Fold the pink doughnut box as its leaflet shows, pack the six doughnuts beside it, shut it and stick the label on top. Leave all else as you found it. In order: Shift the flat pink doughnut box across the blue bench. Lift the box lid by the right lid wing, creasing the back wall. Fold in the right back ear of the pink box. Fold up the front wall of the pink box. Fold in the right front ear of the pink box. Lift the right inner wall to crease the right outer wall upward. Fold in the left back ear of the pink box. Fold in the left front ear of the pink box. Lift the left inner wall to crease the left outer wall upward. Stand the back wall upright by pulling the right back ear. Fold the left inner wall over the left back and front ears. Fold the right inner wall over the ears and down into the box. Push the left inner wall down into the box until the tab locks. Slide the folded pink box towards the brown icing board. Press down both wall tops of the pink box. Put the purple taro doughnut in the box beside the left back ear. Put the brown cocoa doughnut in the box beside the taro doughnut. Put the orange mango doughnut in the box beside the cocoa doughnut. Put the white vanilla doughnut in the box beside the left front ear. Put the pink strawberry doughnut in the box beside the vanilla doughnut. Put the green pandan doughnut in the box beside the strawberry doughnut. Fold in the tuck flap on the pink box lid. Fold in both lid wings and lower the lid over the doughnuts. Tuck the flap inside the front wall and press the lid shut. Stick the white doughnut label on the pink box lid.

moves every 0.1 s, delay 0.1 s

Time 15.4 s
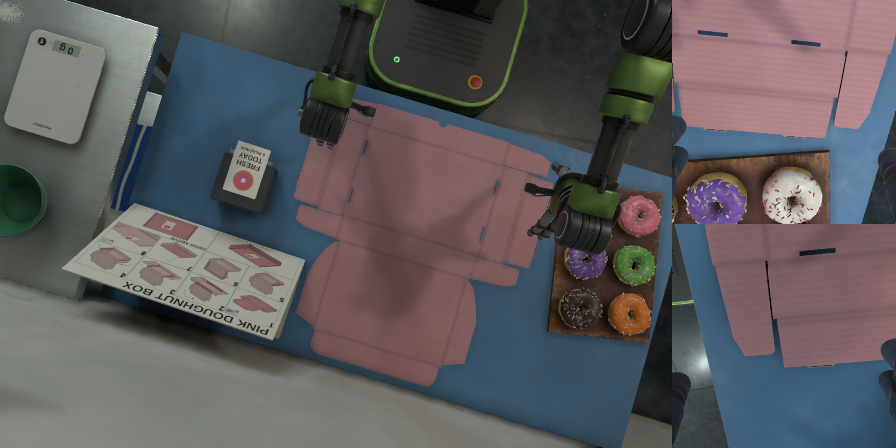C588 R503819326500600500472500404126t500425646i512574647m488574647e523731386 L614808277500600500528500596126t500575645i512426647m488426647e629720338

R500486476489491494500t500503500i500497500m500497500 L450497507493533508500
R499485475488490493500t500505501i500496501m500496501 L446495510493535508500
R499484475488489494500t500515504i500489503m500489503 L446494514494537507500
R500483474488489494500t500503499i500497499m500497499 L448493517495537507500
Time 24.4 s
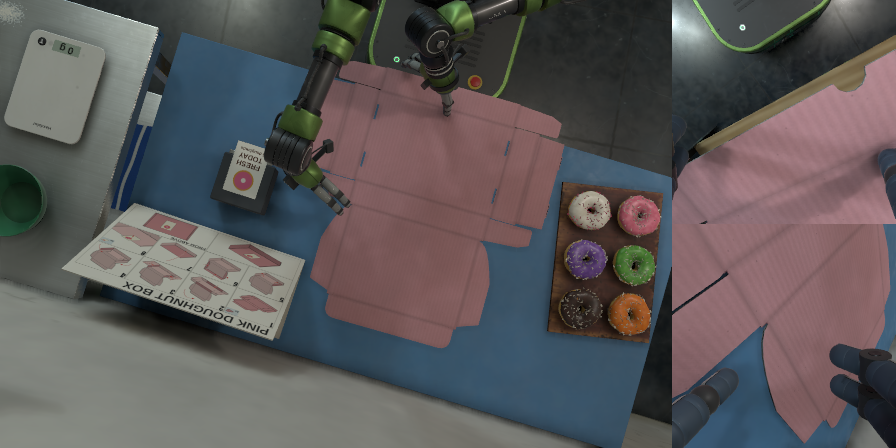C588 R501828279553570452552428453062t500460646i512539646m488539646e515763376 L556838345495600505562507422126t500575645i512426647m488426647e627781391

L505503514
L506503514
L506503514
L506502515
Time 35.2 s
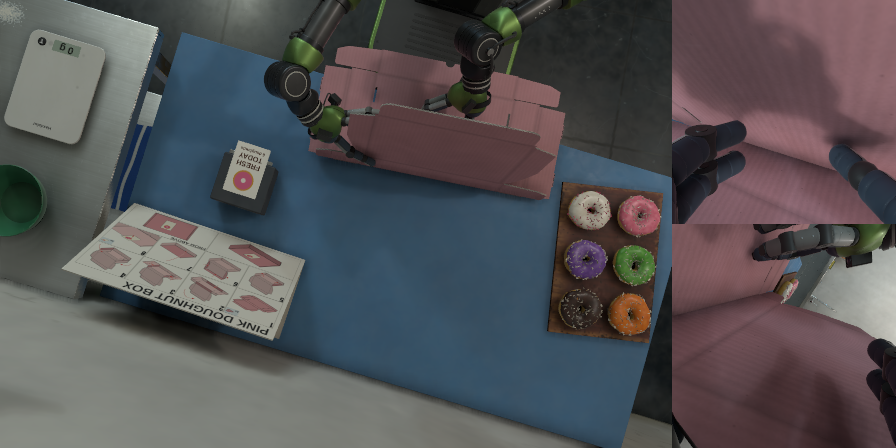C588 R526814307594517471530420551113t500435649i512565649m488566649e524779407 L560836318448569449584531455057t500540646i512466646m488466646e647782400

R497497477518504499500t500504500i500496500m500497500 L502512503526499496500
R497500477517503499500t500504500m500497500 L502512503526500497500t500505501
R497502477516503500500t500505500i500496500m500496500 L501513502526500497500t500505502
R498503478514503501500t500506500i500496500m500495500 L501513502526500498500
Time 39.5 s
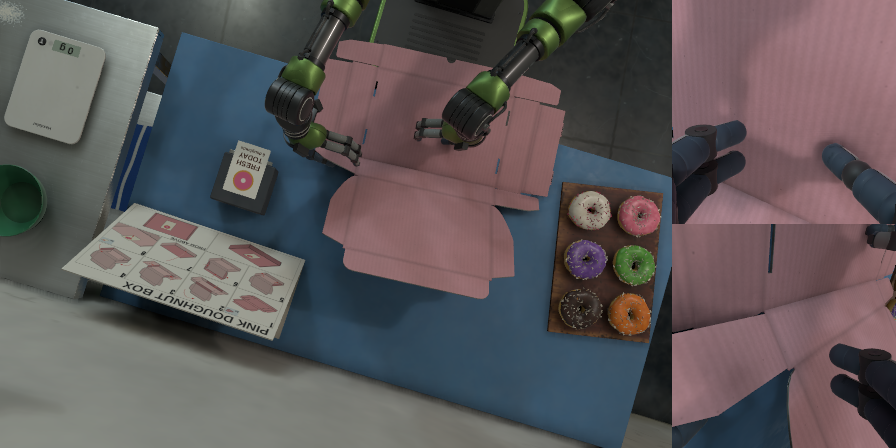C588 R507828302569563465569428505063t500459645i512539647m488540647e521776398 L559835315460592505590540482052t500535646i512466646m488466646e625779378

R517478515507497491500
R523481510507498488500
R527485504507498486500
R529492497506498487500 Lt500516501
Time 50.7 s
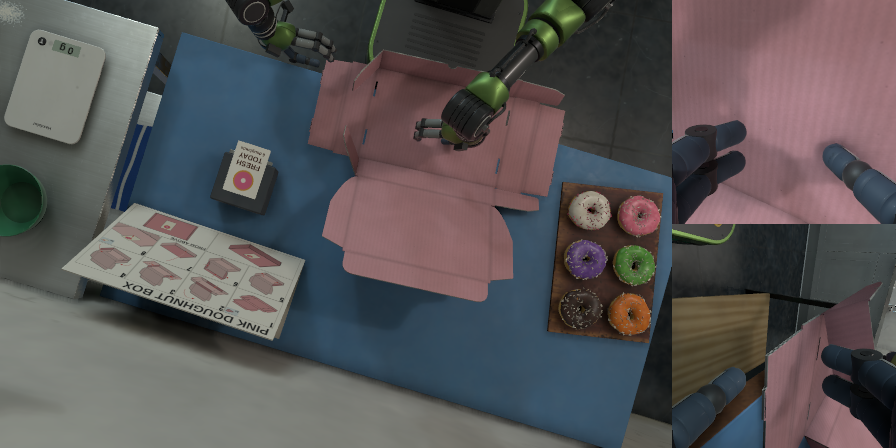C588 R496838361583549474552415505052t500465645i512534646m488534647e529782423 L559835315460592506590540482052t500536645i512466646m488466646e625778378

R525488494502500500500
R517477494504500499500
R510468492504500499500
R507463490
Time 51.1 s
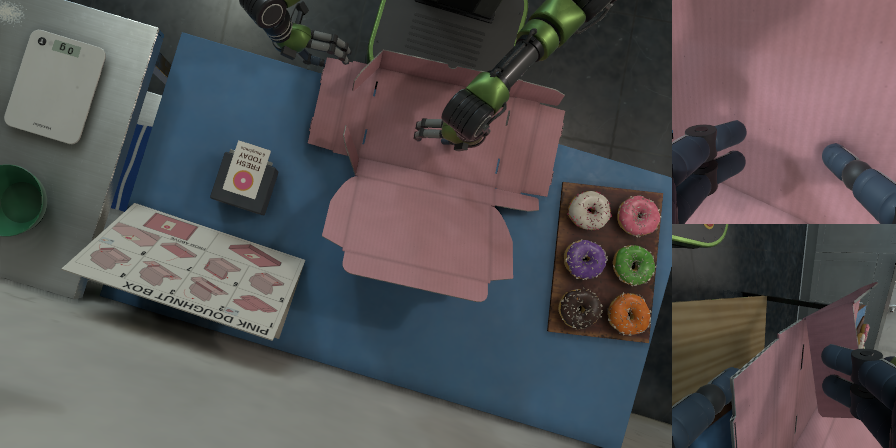C588 R503834359583550475552415502053t500464645i512534646m488534647e534783426 L559835315460592506590540482052t500535645i512466646m488466646e625778378

R508463487
R511465483
R513468478t500502500
R515472474t500503500
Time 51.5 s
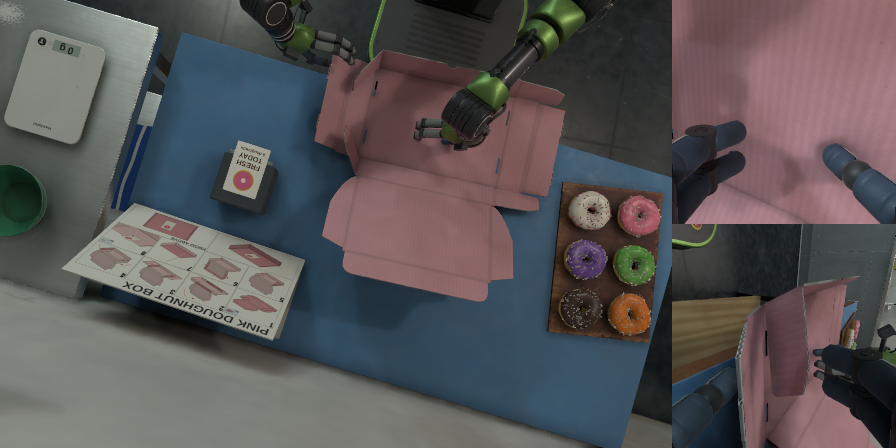C588 R506823355583550476552415501054t500463646i512534646m488534647e534783425 L559835315460592506590540482052t500536646i512466646m488466646e625778378

R516475471
R518478470t500504500
R519481469
R522483470
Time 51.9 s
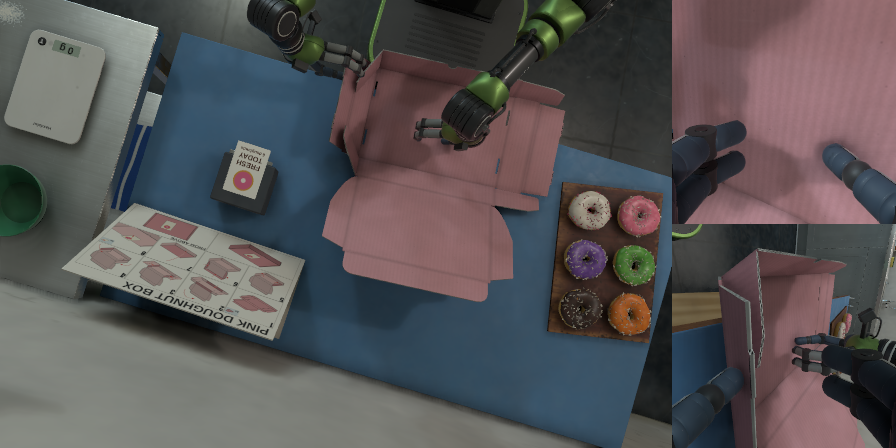C588 R511814346583550476552414500053t500463646i512534646m488534647e532782423 L559835315460592506590540482052t500536646i512466646m488466646e625778378

R525486472
R530489477
R535493483t500502499
R538498488
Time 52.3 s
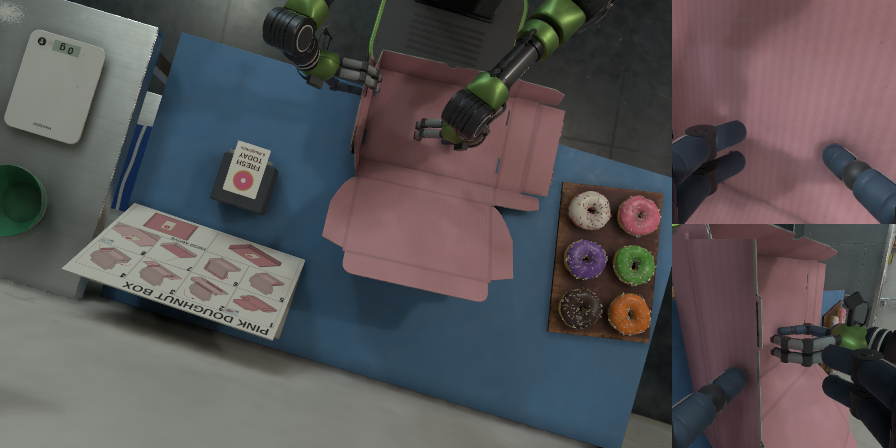C588 R519809337583550476552414501052t500465646i512534646m488534647e531782419 L559835315460592506590540482052t500536646i512466646m488466646e625778378

R539502491
R539506491
R537509492t500501500
R527507494
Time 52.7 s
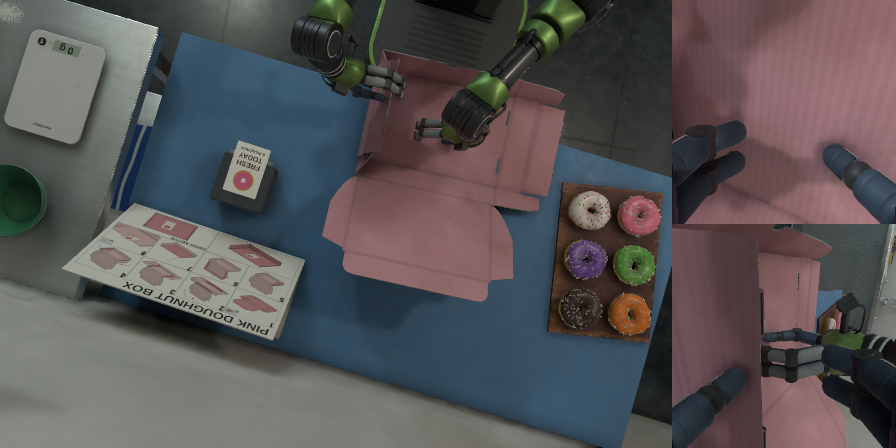C588 R531809333583550476552415501052t500465645i512534646m488534647e534782422 L559835315460592506590540482052t500536646i512466646m488466646e625778378

hold
hold
Rt500500501
hold
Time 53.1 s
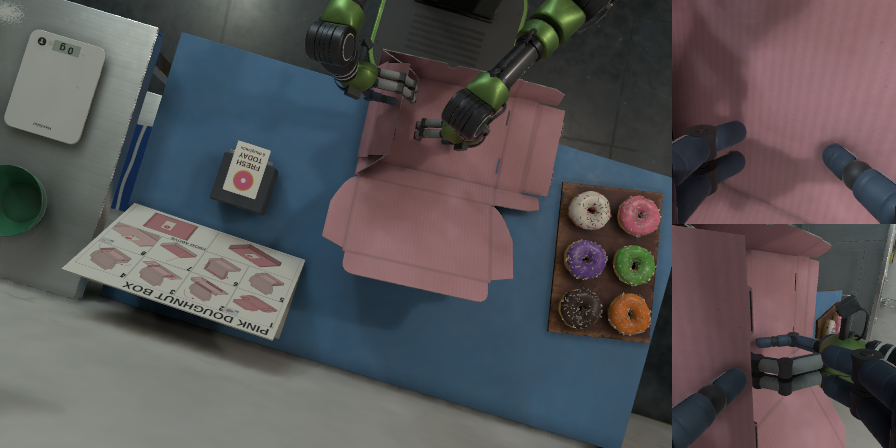C588 R538811332583550476552415501051t500466645i512534646m488534647e535782423 L559835315460592506590540482052t500536646i512466646m488466646e625778378

hold
R498492502499501502500
R493483504497501505500t500499500
R490476505496501508500
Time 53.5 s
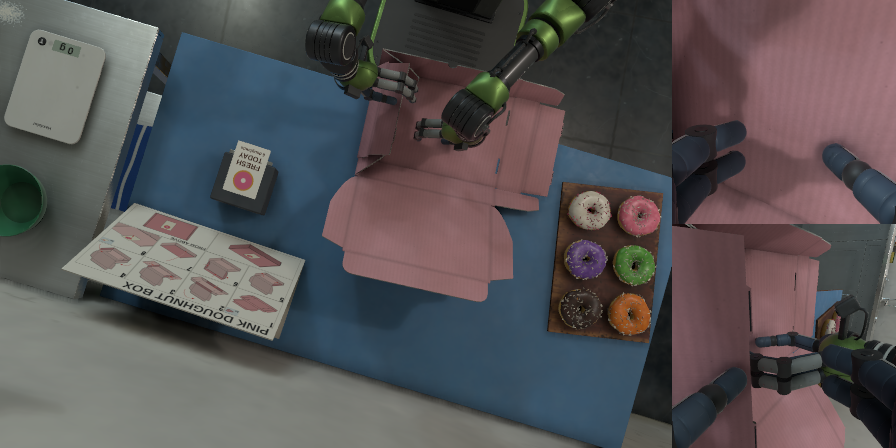C588 R537810332582551475553415501051t500465646i512534646m488534647e535782423 L559835315460592506590540482052t500535646i512466646m488466646e625778378

R490476505496501509500t500499500 L503511508
R498483501498502511500 L504501514500501503500
R508492497499502512500 L508488519498502505500
R518502493501503513500 L519475513496502509500
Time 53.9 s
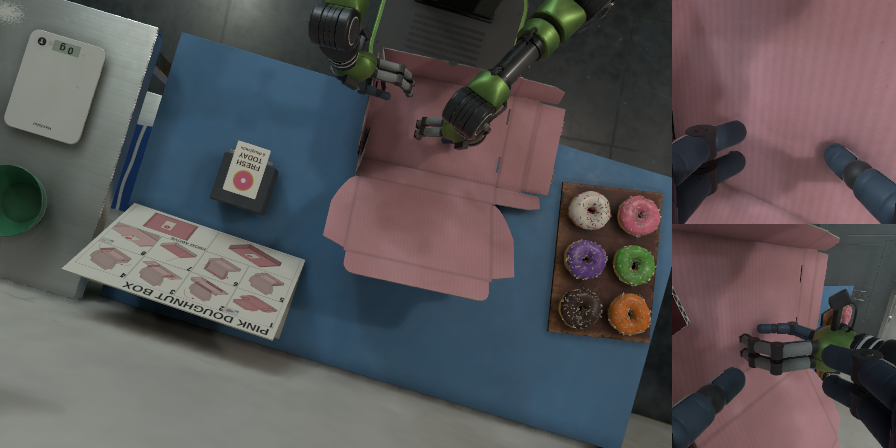C588 R535803333576559472562422503052t500464646i512534646m488534647e536783425 L559835317460591506589541481055t500538646i512466646m488466646e625779378

R525507492502503514500 L532465499495502513500t500510500
R529511490503503514500 L542465482495502514500t500493499
R530514489504503514500 L547473472496502513500t500504499i500499500m500499500
R530519488505503513500 L548481464496502512500t500493499i500506499m500506499
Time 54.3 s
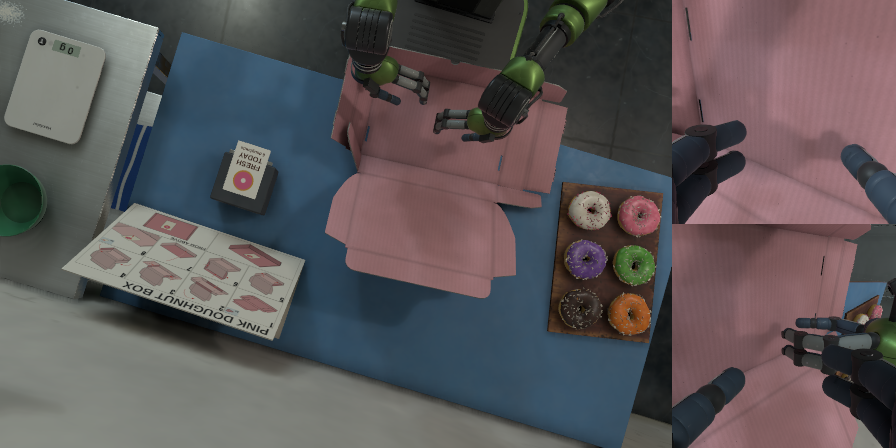C588 R543806330564571471574433499052t500464646i512534646m488534647e537783426 L570824316448586502583551476064t500547647i512466646m488466646e634782386

R529524487506502512500 L548485461496501511500t500498499i500497500m500497500
R529530487507502511500 L549486460496501511500t500491499
R529534486508502510500 L548487460496501511500t500496500i500496501m500496501
R529537487508502510500 L546488459496502511500i500498500m500498500
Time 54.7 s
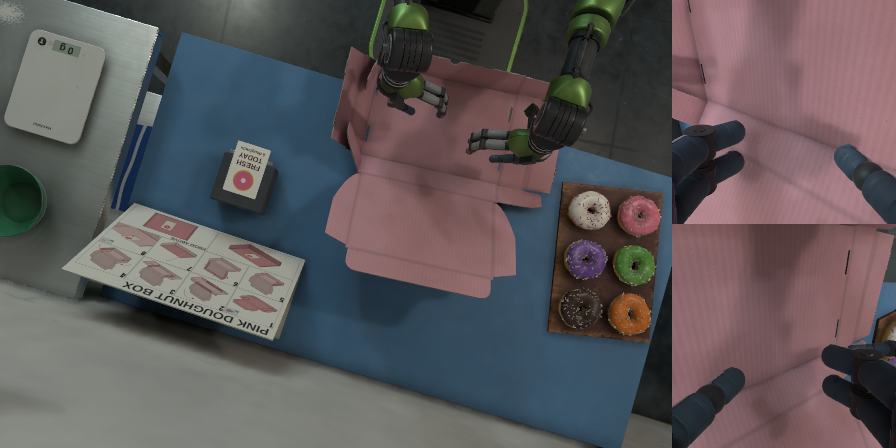C588 R552815325552581475583444493052t500464646i512534646m488534647e537782422 L586819302437578499575560473061t500543646i512465646m488465646e639782387

R528538487509501509500 L543492457496501510500t500499500i500497500m500497500
R526537488509501508500 L537498453496501509500i500497500m500497500
R522534489508501507500 L529504450496500509500i500497500m500497500
R515529492507501504500 L520512449495499508500
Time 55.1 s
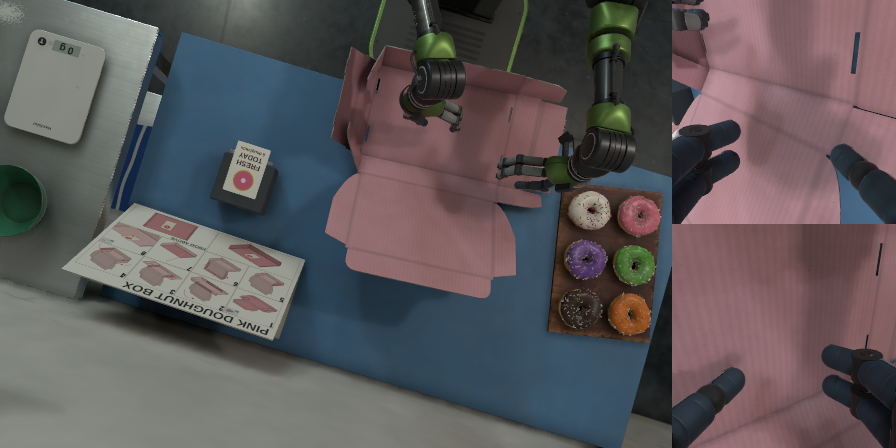C588 R560826322544588482588453487052t500464646i512534646m488534647e539781414 L599816289429570498567567469062t500541646i512462647m488462647e640781380

R507523496506500502500 L512518453495498507500
R502520499505500500500 L505523467496498505500
R500517500504500499500 L499525483
R499513501503500499500 L495528495
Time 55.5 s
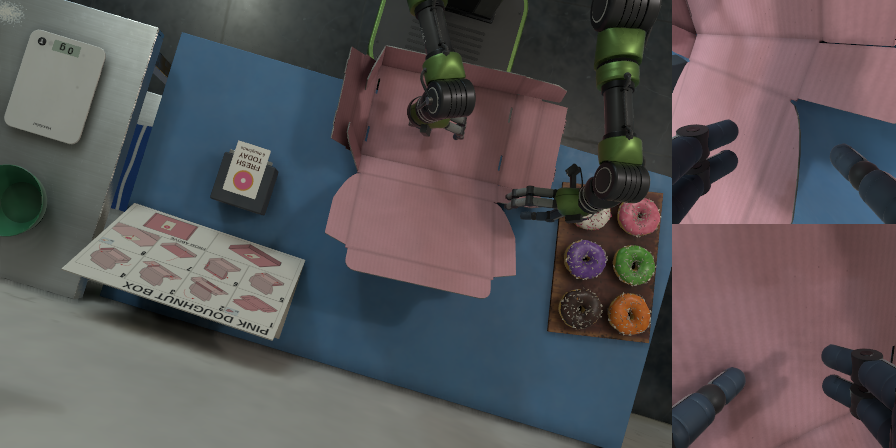C588 R564835319540591489589458482051t500466645i512534646m488534647e541780408 L604823272423563494561572466063t500541646i512461646m488461647e642778369

L493528500
Rt500495502 L495522500
Rt500493502
Rt500491503
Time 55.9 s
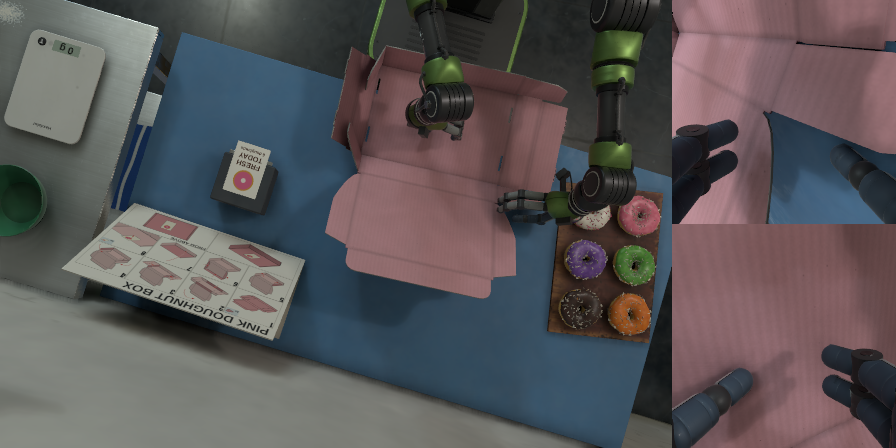C588 R563836319539591491590460481046t500470644i512534646m488534647e542780405 L602831272422563493561571466063t500541646i512461646m488461646e641778368

Rt500490503
Rt500489503
Rt500488503
Rt500487503
Rt500487503
Rt500486503 L499500499
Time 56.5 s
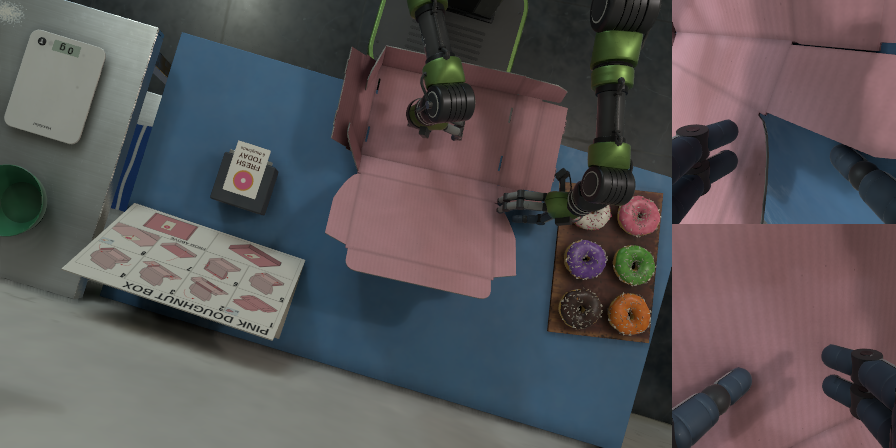C588 R563836319539592491590460481048t500469644i512534646m488534647e542780405 L603831272423563493561571466063t500541646i512461646m488461646e641778368

Rt500485503
Rt500484503
hold
Rt500483502
Rt500483502
Rt500482502
R500510499 L498500497
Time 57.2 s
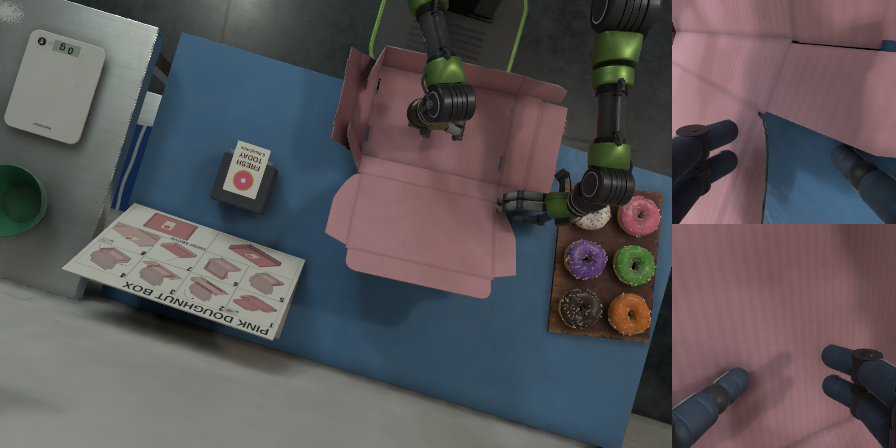C588 R564836319539592491590460481049t500468645i512534646m488534647e542779405 L602831271423563493561571466063t500541646i512461646m488461646e641777367

R499510494t500481502 L497500492
R497510489 L495500487
R495510484t500480502 L495500484
R494510482t500479501 L494501483
